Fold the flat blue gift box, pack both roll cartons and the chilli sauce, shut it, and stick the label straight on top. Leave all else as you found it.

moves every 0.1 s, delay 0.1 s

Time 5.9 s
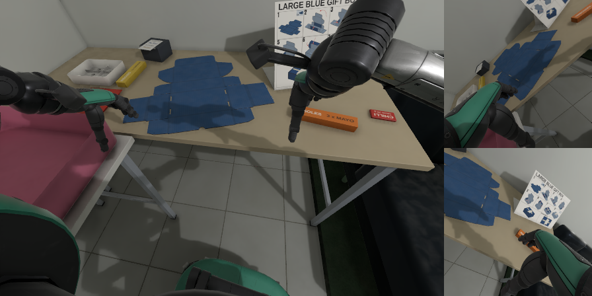C552 R540570319500600501528499596096t515488623i521606624m504606625r487607622l472604602e605547256 L435578322500600501471501404096t515512623i521394624m504394625r487393622l472396602e396584242 E516543

hold
E491501
E471504
E450507
E445508
E460506
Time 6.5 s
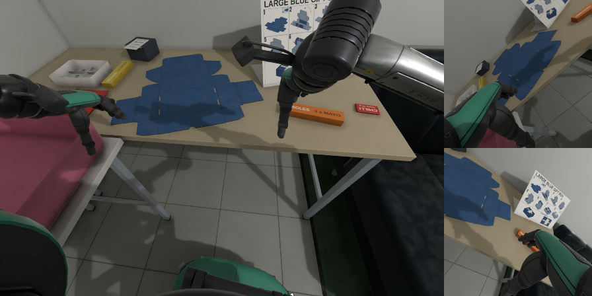C554 R528570323500600501516499599096t515488623i521606624m504606625r487607622l472604602e601546269 L424577313500600501483501401096t515512623i521394624m504394625r487393622l472396602e394583230 E510544

hold
hold
hold
hold
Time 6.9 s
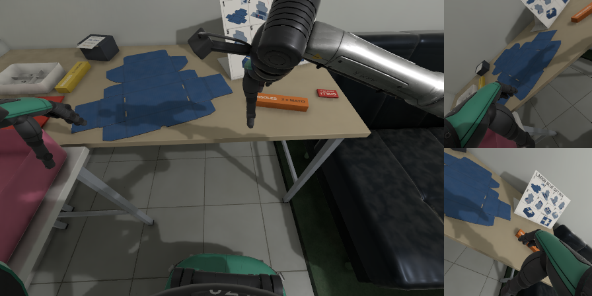C555 R518569325500600501506499600096t515488623i521606624m504606625r487607622l472604602e596546279 L415577305500600501493501400096t515512623i521394624m504394625r487393622l472396602e394583219 E503545

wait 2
R500498500 L500499500
R500492499e502485498 L500493499e501495500
R500483499501500500500e504469495 L500484499501500500500e501486499
R500474499e504459493 L500475499e500478500
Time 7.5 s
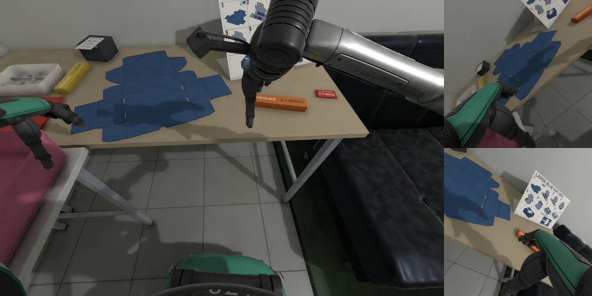C554 R518568326500600501506499600096t515488623i521606624m504606625r487607622l472604602e596542279 L415576306500600501493501400096t515512623i521394624m504394625r487393622l472396602e394584220 E503545

R500472498e502460493 L500472498e498475502
R500474499e501464493 L500473499e498475502
R501478501e501468493 L500478501e499476500
R501481502e501470493 L500481501e500477498
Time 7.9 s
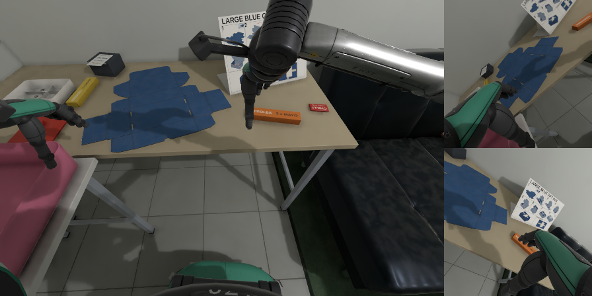C551 R518569331500600502506498600096t515488623i521606624m504606625r487607622l472604602e597538281 L415577310500600501493501400096t515512623i521394624m504394625r487393622l472396602e394584225 E503545

R501485501e500472494 L500484501e501479496
R500492500499500500500e500479495 L500491500499500500500e503484495
Re501490497 L500498500
hold
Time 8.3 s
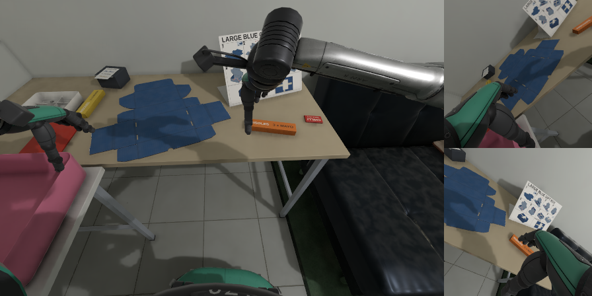C550 R518573334500600501506499600096t515488623i521606624m504606625r487607622l472604602e597538282 L415581314500600500493500400096t515512623i521394624m504394625r487393622l472396602e395586227 E503545

hold
hold
hold
B502501503
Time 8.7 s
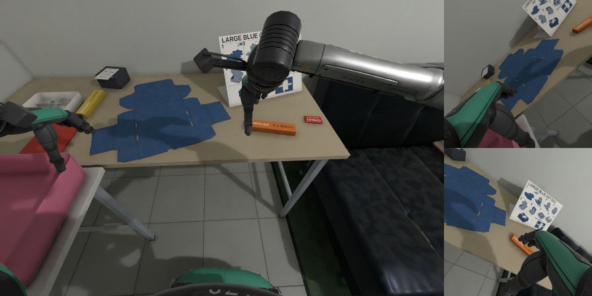C550 R518573334500600500506500600096t515488623i521606624m504606625r487607622l472604602e597537282 L415580313500600500493500400096t515512623i521394624m504394625r487393622l472396602e395586226 E503545

B508504510
B517508520
B525512530
B531515538
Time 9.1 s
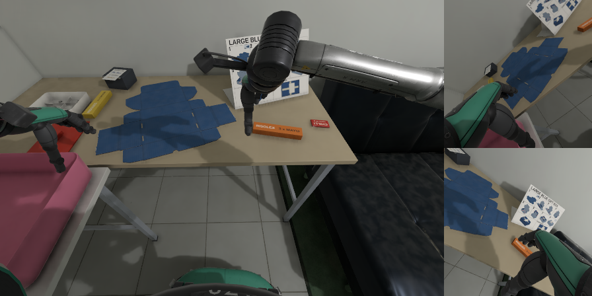C550 R518572334500600501506499600096t515488623i521606624m504606625r487607622l472604602e597537283 L415580314500600501493501400096t515512623i521394624m504394625r487393622l472396602e394586228 E503545

B535518544
B538519547
R499499499 B538520548
B536518545
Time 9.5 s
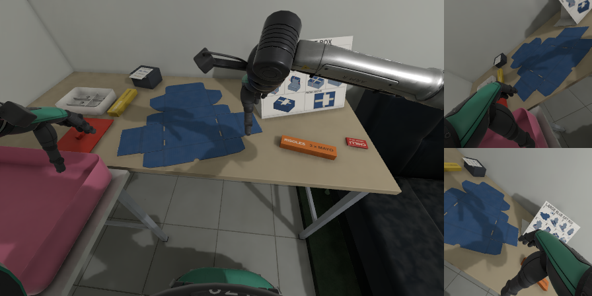C550 R518573334500600501506499600096t515488623i521606624m504606625r487607622l472604602e597537282 L415580313500600500493500400096t515512623i521394624m504394625r487393622l472396602e395586227 E503545

B532516540
B527513533
B520510525
B511505514
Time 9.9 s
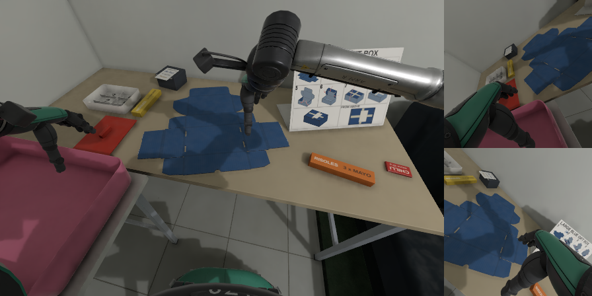C550 R518573334501600500506500600096t515488623i521606624m504606625r487607622l472604602e598537281 L415581313500600500493500400096t515512623i521394624m504394625r487393622l472396602e395586226 E503545

hold
hold
hold
L500500500
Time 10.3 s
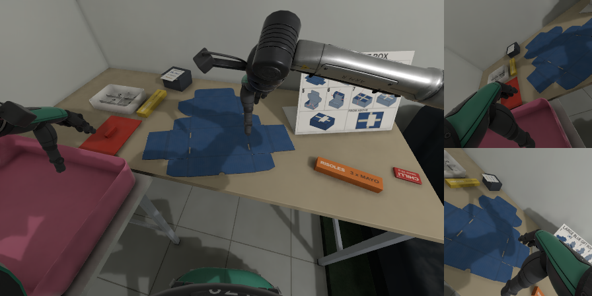C550 R518573334500600501506499600096t515488623i521606624m504606625r487607622l472604602e597537283 L415580313500600501493501400096t515512623i521394624m504394625r487393622l472396602e394586227 E503545

hold
hold
hold
hold
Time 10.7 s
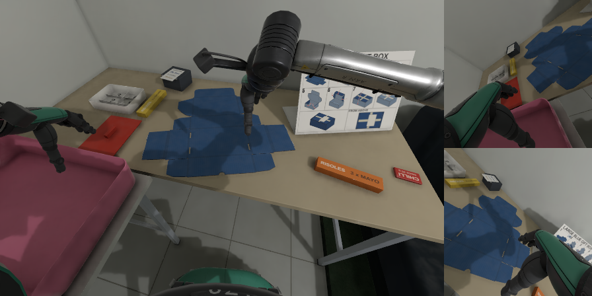C550 R518573334500600501506499600096t515488623i521606624m504606625r487607622l472604602e597537282 L415580313500600500493500400096t515512623i521394624m504394625r487393622l472396602e395586226 E503545

R500500499
R498501499499500502500
R495504496497500504500
R492506493495500507500
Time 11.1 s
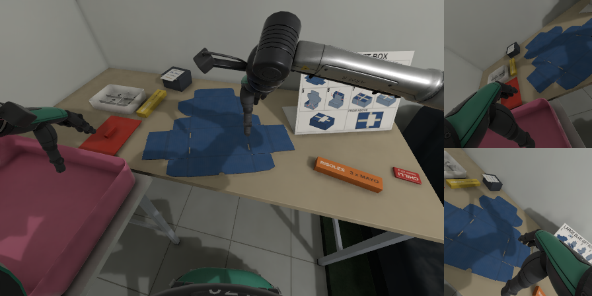C550 R517573333498600499506501600096t515488623i521606624m504606625r487607622l472604602e598538282 L415580313500600500493500400096t515512623i521394624m504394625r487393622l472396602e395586227 E503545

R489507489492501510500e503505498
R486508485490501513500e504505497
R482508482488502517500e505508496
R479508479485503520500e505511495
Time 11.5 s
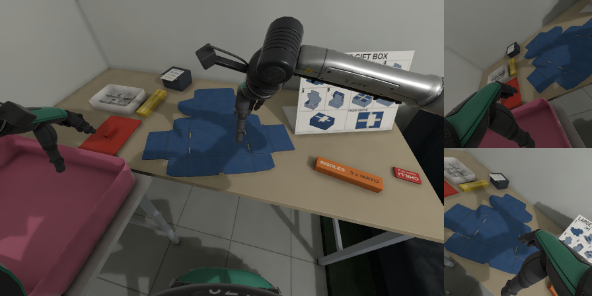C550 R511577327480597486505516599096t515488623i521606624m504606625r487607622l472604602e599541281 L415580313500600500493500400096t515512623i521394624m504394625r487393622l472396602e395586227 E503545

R477506476482504522500e506512494
R475501474479505525500e506513493
R473496472476507528500e508515491
R473490472474510530500e509515490
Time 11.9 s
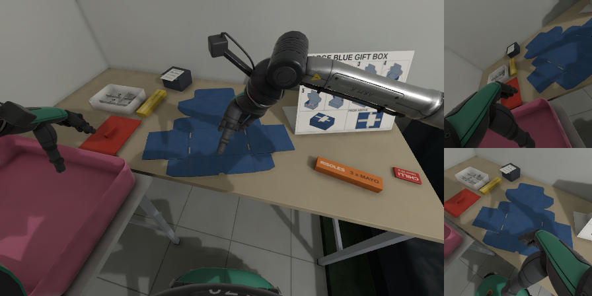C550 R499577315447576463502545589096t515488623i521606624m504606625r487607622l472604602e602546278 L415580313500600500493500400096t515512623i521394624m504394625r487393622l472396602e395586227 E503545

R474482474471512531500e509516489
R476474477467514532500e509517488
R480466483463516533500e509517486
R486461491460518534500e510517484
